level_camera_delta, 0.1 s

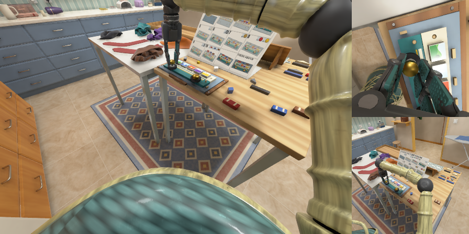R -18 246 620, 0 100 0, 98 0 21, 27. Base. Camera 1135, 0 74 67, 100 0 0

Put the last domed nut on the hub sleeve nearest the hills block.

R500503500500500500473 B500500500
